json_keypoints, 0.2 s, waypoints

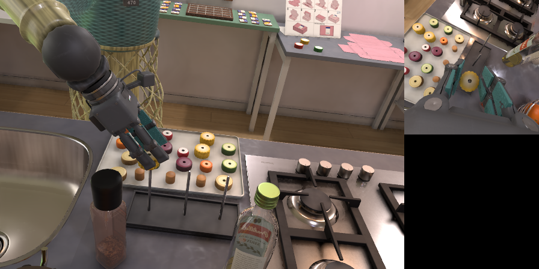R 979 -214 181, 18 54 -82, 94 -33 -1, 42. Base. Camera 1476 -419 592, -70 44 -56, 46 88 11
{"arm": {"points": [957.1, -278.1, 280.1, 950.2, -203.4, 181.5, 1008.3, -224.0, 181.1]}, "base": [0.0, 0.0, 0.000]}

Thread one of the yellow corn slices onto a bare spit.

{"arm": {"points": [958.6, -275.3, 275.0, 952.5, -200.9, 176.4, 1009.5, -221.0, 176.2]}, "base": [-0.2, 0.0, 0.000]}
